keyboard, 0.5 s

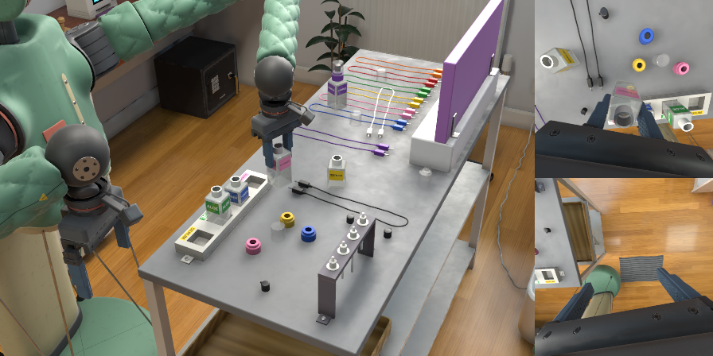R -289 711 783, 0 100 0, -32 0 -95, 110. L -11 851 1284, 1 100 0, -77 1 -64, 44. Base. Camera 998, -3 58 82, 100 4 0

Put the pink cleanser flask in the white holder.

L> a57 f28 w64 q19 x6
